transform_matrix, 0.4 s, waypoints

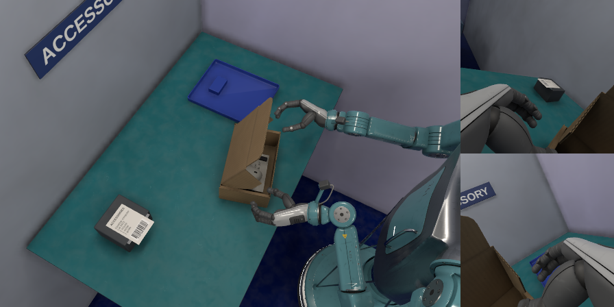R 554 -136 945, 59 73 -34, 79 -61 7, 42, tips 15 19 124, 22 78 125, 5 75 125. L 482 119 928, 88 -28 -39, -28 -96 6, 47, tips 15 -15 124, 20 -79 124, 5 -75 125. Base. Camera 375 528 1902, 23 -43 -87, -85 -53 3
right matrix: 0.160 0.789 0.592 0.554 0.313 -0.610 0.728 -0.136 0.936 0.068 -0.345 0.945; gripper: 0.042; thumb: 0.015 0.019 0.124; index: 0.022 0.078 0.125; middle: 0.005 0.075 0.125
left matrix: 0.388 -0.276 0.879 0.482 -0.054 -0.959 -0.277 0.119 0.920 0.060 -0.387 0.928; gripper: 0.047; thumb: 0.015 -0.015 0.124; index: 0.020 -0.079 0.124; middle: 0.005 -0.075 0.125
base: 0.000 0.000 0.000

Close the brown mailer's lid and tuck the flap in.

right matrix: -0.061 0.831 0.553 0.548 0.492 -0.457 0.741 -0.147 0.869 0.317 -0.381 1.019; gripper: 0.049; thumb: 0.015 0.015 0.124; index: 0.022 0.079 0.125; middle: 0.005 0.078 0.125
left matrix: 0.554 -0.390 0.735 0.516 0.015 -0.878 -0.478 0.179 0.832 0.276 -0.481 0.946; gripper: 0.096; thumb: 0.015 0.010 0.123; index: 0.021 -0.101 0.126; middle: 0.004 -0.102 0.125
